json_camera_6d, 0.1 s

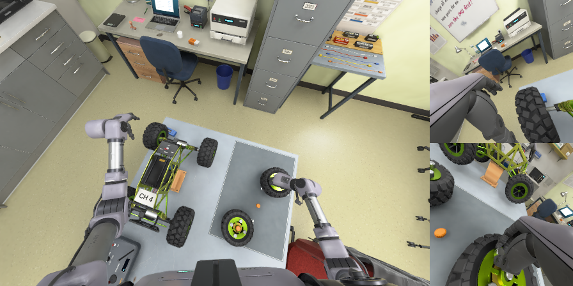R 363 255 884, 1 37 93, -87 -45 19, 10, tips 14 35 124, 22 60 125, 5 58 125, -12 43 56, -28 40 51. L -439 -83 783, 0 36 93, 4 93 -36, 96, tips 15 12 123, 26 -105 124, 5 -106 125, -16 -106 122, -40 -102 103. Base. Camera 1773, 0 -36 -93
{"right": {"position": [0.363, 0.255, 0.884], "rotation": [-0.484, 0.814, -0.321, -0.875, -0.447, 0.186], "gripper": 0.010, "thumb": [0.014, 0.035, 0.124], "index": [0.022, 0.060, 0.125], "middle": [0.005, 0.058, 0.125], "ring": [-0.012, 0.043, 0.056], "little": [-0.028, 0.040, 0.051]}, "left": {"position": [-0.439, -0.083, 0.783], "rotation": [0.999, -0.034, 0.012, 0.036, 0.931, -0.362], "gripper": 0.096, "thumb": [0.015, 0.012, 0.123], "index": [0.026, -0.105, 0.124], "middle": [0.005, -0.106, 0.125], "ring": [-0.016, -0.106, 0.122], "little": [-0.040, -0.102, 0.103]}, "base": [0.000, 0.000, 0.000]}

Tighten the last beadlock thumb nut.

{"right": {"position": [0.360, 0.255, 0.884], "rotation": [-0.841, 0.504, -0.199, -0.542, -0.783, 0.305], "gripper": 0.000, "thumb": [0.018, 0.059, 0.114], "index": [0.021, 0.048, 0.121], "middle": [0.005, 0.049, 0.120], "ring": [-0.012, 0.043, 0.056], "little": [-0.027, 0.039, 0.051]}, "left": {"position": [-0.440, -0.083, 0.783], "rotation": [0.999, -0.034, 0.013, 0.037, 0.932, -0.362], "gripper": 0.096, "thumb": [0.015, 0.012, 0.123], "index": [0.026, -0.105, 0.124], "middle": [0.005, -0.106, 0.125], "ring": [-0.016, -0.106, 0.122], "little": [-0.040, -0.102, 0.103]}, "base": [0.000, 0.000, 0.000]}
